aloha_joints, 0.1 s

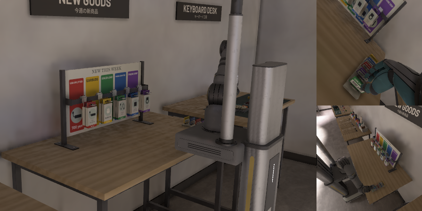R joints 73 35 0 109 64 43 -125, 285 -358 75, 5 0 -100, 100 0 5, 16, tips 13 25 105, 18 53 105, 3 54 105. Torso joints 574. Base. Camera -687 1516 622, 57 -79 -22, -81 -59 3
[1.282, 0.614, 0.001, 1.903, 1.115, 0.754, -2.176, 0.20, 0.013, 0.025, 0.105, 0.018, 0.053, 0.105, 0.003, 0.054, 0.105, 0.574, 0.000, 0.000, 0.000]

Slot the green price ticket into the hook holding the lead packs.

[1.283, 0.620, 0.003, 1.903, 1.119, 0.751, -2.182, 0.20, 0.013, 0.025, 0.105, 0.018, 0.054, 0.105, 0.003, 0.054, 0.105, 0.574, 0.000, 0.000, 0.000]
